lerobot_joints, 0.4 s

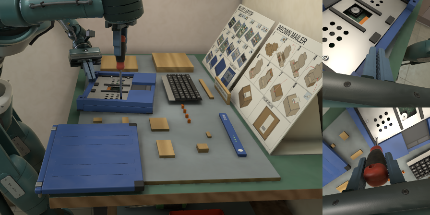R joints 99 38 -86 122 -79 94 116, 349 -106 200, 0 1 -100, 52 85 0, 33. L joints 64 75 -106 134 -85 16 -48, 283 107 49, 14 -82 -56, -99 -16 0, 3. Torso joints 407. Base. Camera 151 -1304 506, 25 90 -37, 97 -25 3
{"right_j1.pos": 98.7, "right_j2.pos": 37.8, "right_j3.pos": -86.0, "right_j4.pos": 122.1, "right_j5.pos": -79.0, "right_j6.pos": 93.9, "right_j7.pos": 116.2, "right_grip.pos": 30, "left_j1.pos": 64.0, "left_j2.pos": 74.7, "left_j3.pos": -106.0, "left_j4.pos": 134.2, "left_j5.pos": -84.6, "left_j6.pos": 15.7, "left_j7.pos": -47.5, "left_grip.pos": 3, "t1.pos": 406.8, "forward.pos": 0.0, "left.pos": 0.0, "turn_left.pos": 0.0}

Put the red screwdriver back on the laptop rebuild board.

{"right_j1.pos": 99.3, "right_j2.pos": 37.7, "right_j3.pos": -85.4, "right_j4.pos": 121.5, "right_j5.pos": -77.8, "right_j6.pos": 94.5, "right_j7.pos": 115.7, "right_grip.pos": 17, "left_j1.pos": 64.1, "left_j2.pos": 74.4, "left_j3.pos": -106.4, "left_j4.pos": 133.7, "left_j5.pos": -85.6, "left_j6.pos": 16.3, "left_j7.pos": -46.4, "left_grip.pos": 6, "t1.pos": 406.5, "forward.pos": 0.0, "left.pos": 0.0, "turn_left.pos": 0.0}
